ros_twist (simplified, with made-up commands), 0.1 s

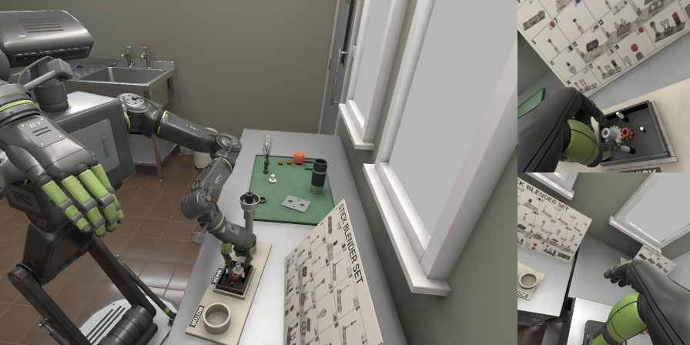R 392 -245 443, 0 0 -100, 100 0 0, 96, tips 15 -12 123, 21 106 124, 4 106 125, -13 107 122, -28 104 102. L 487 73 53, 3 -1 -100, -92 -38 -2, 10, tips 15 -28 124, 16 -65 126, 7 -42 69, -10 -42 60, -22 -40 56. Base. Camera 757 -478 721, -32 80 -51, 92 39 3

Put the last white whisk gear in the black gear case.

right_twist: {linear: {x: 0.000, y: 0.000, z: 0.000}, angular: {x: 0.00, y: 0.00, z: 0.00}}
right_gripper: {position: 0.096}
right_thumb: {thumb_x: 0.000, thumb_y: 0.000, thumb_z: 0.000}
right_index: {index_x: 0.000, index_y: 0.000, index_z: 0.000}
right_middle: {middle_x: 0.000, middle_y: 0.000, middle_z: 0.000}
right_ring: {ring_x: 0.000, ring_y: 0.000, ring_z: 0.000}
right_little: {little_x: 0.000, little_y: 0.000, little_z: 0.000}
left_twist: {linear: {x: 0.000, y: -0.003, z: 0.050}, angular: {x: 0.00, y: 0.00, z: 0.00}}
left_gripper: {position: 0.010}
left_thumb: {thumb_x: 0.000, thumb_y: 0.000, thumb_z: 0.000}
left_index: {index_x: 0.000, index_y: 0.000, index_z: 0.000}
left_middle: {middle_x: 0.000, middle_y: 0.000, middle_z: 0.000}
left_ring: {ring_x: 0.000, ring_y: 0.000, ring_z: 0.000}
left_little: {little_x: 0.000, little_y: 0.000, little_z: 0.000}
cmd_vel: {linear: {x: 0.000, y: 0.000}, angular: {z: 0.00}}
